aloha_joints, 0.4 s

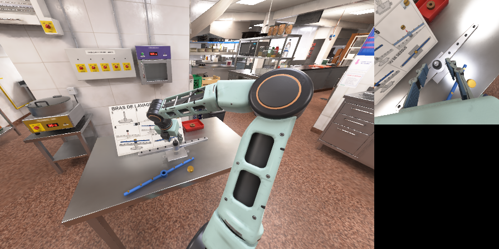R joints 78 33 92 118 -70 64 -91, 506 -143 122, 36 -37 -86, -71 -71 1, 56. Torso joints 242. Base. Camera -4 88 552, 73 -45 -51, -52 -85 0
[1.362, 0.581, 1.599, 2.059, -1.229, 1.108, -1.594, 0.40, 0.242, 0.000, 0.000, 0.000]

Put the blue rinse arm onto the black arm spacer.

[1.165, 0.419, 1.537, 2.178, -1.114, 1.167, -1.175, 0.40, 0.242, 0.000, 0.000, 0.000]
